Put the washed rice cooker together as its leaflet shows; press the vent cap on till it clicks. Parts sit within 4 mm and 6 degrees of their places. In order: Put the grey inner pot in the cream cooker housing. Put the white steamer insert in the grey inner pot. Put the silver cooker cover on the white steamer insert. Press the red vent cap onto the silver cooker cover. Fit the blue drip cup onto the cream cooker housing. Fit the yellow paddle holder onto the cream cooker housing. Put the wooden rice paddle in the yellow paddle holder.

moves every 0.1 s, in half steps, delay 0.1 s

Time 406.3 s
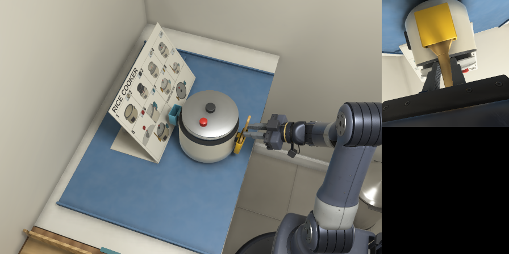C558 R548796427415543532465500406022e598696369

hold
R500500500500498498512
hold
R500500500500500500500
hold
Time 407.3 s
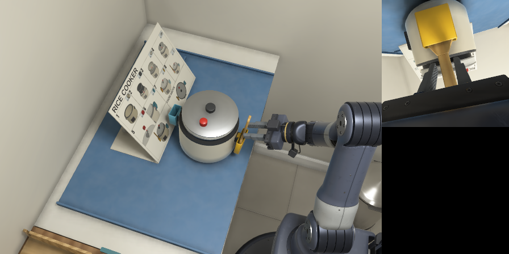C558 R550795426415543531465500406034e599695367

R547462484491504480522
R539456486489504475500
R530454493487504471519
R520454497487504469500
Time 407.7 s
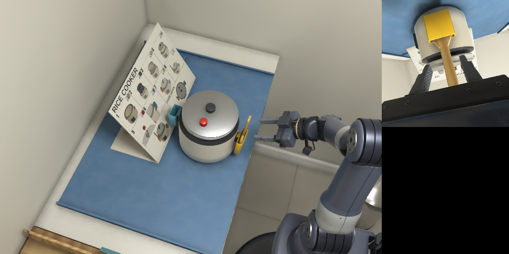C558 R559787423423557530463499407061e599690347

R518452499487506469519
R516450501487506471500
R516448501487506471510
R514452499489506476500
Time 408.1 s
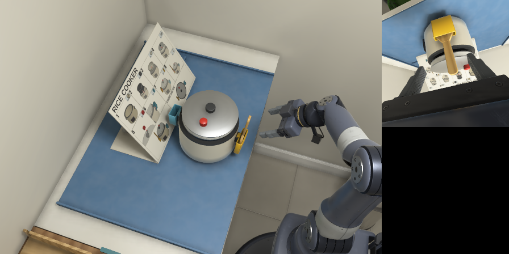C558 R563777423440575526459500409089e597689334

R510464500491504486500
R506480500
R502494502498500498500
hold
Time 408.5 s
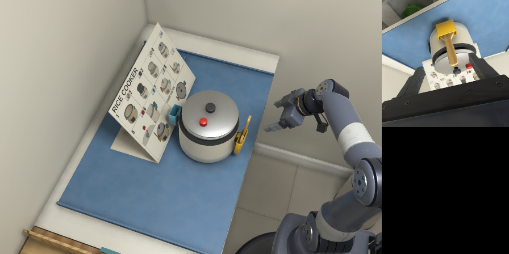C558 R565770423448582524457499410090e598689331

hold
R496516498502498504495
R490532498507498512482
R486548501511496522500
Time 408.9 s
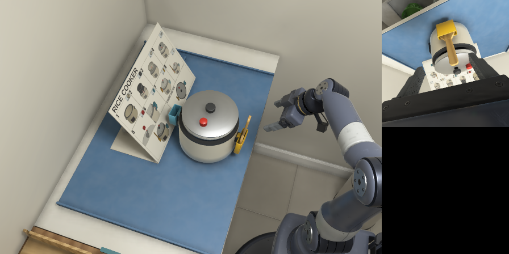C558 R565771423447581524458499409086e598689332

R482556503513494529481
R482558503516494533500
R482554501516494535481
R476550503516494535500
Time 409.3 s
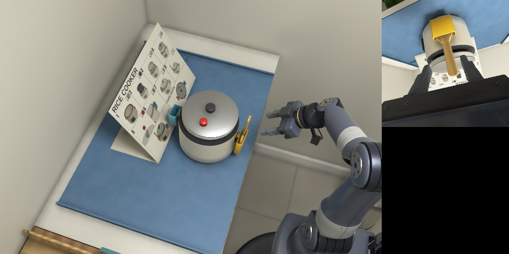C558 R560784423429564529462499408054e598690346

R466546508516496533487
R453544516513496529500
R443538521511496524500
R451526518507498514500
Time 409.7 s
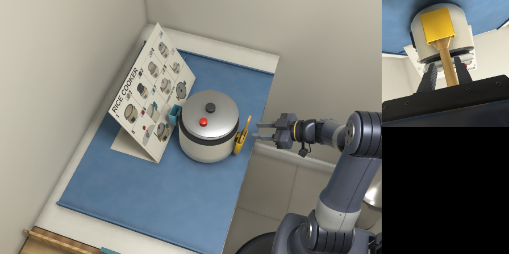C558 R554793425416545531465499406036e600694364

R467514512
R484504505
hold
R500500500
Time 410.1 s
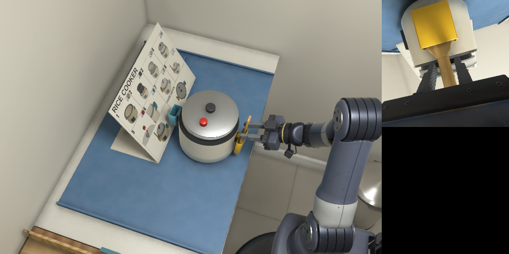C558 R546797427413539532465499406036e597697373

hold
R500500500500500500464
hold
hold
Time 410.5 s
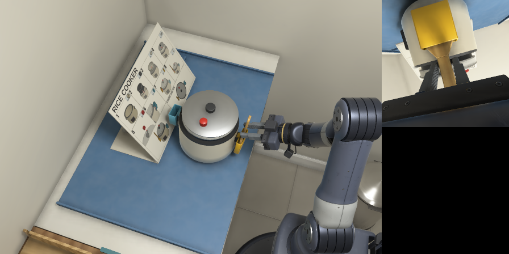C558 R546797427413539532465499406026e597697374

hold
hold
hold
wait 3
R500498498
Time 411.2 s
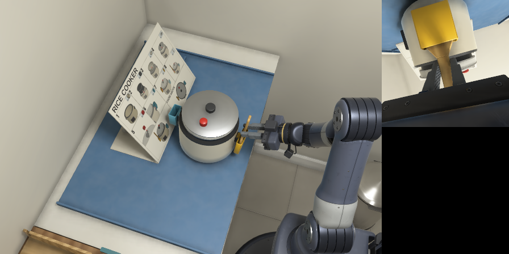C558 R546797427413539532465499406022e597697374

R500496500
R498496500500500498500
R498498500498502496500
hold
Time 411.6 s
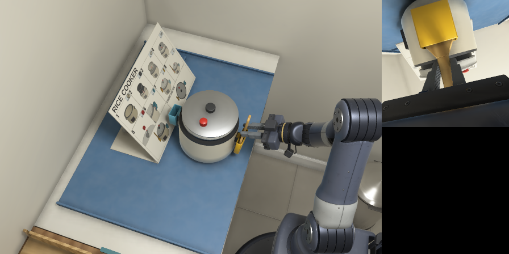C558 R546797427414540532465499406022e597697372

R500502500
hold
hold
hold
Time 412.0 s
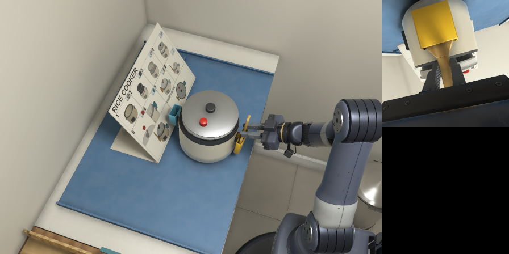C558 R546797428414540532465499407022e597697372

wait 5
R500500498500500500512
hold
hold
hold
hold
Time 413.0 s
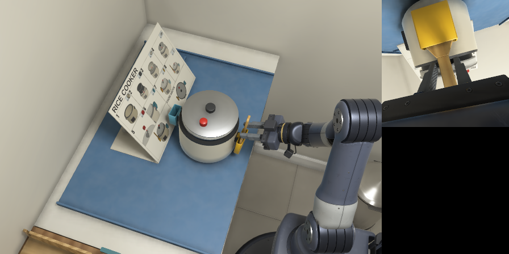C558 R546797427414540532465499407034e597697372

hold
R512494495
R525486489500500498510
R541474484496502490500
R549462482491502480521
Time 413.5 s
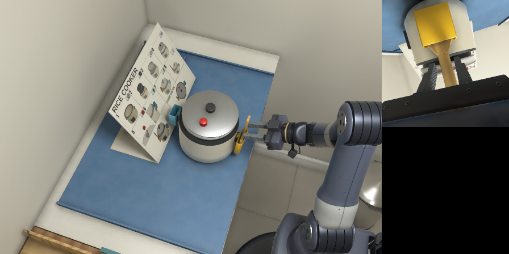C558 R551794426416543532464499407044e599694366

R545454484489502473500
R534454490486504469519
R524450497486504467500
R520450499486504467519
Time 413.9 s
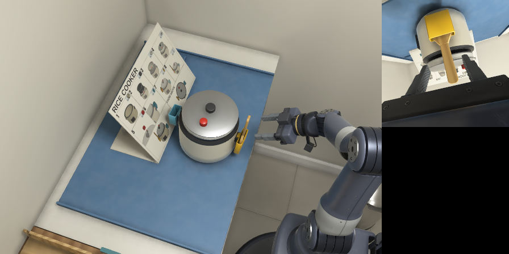C558 R559784423428563529462499408072e598690344

R522446499485506469500
R522444499485506471510
R518452499489504476500
R514464499493502484500
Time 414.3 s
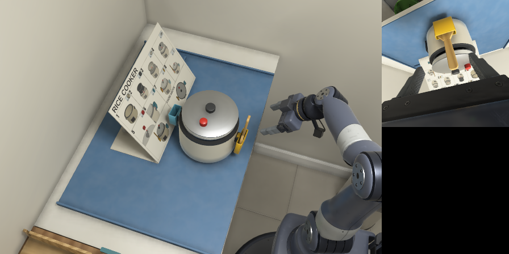C558 R564773423444579524459499409090e597689333

R508480500496502492500
hold
hold
hold
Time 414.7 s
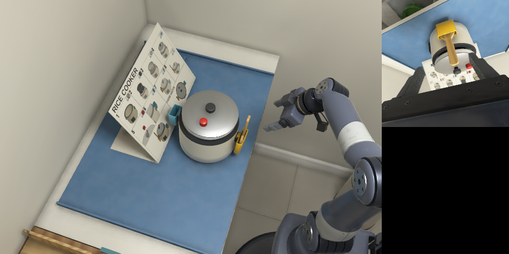C558 R565770423448582524458499409090e598689331

hold
hold
hold
hold
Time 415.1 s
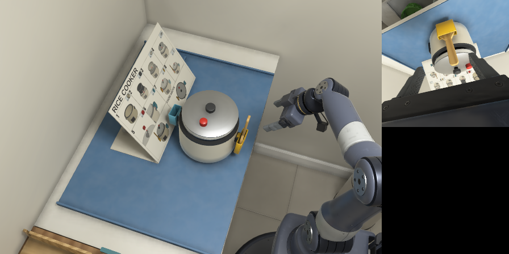C558 R565770423447582523458499409090e598689332

hold
hold
hold
hold
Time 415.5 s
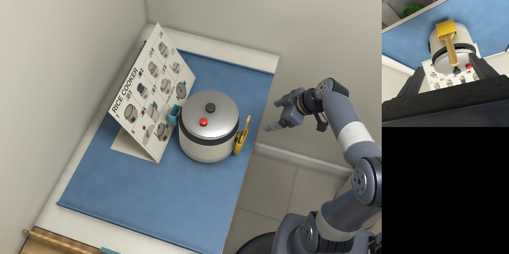C558 R565770423447582523458499409090e598689332

done
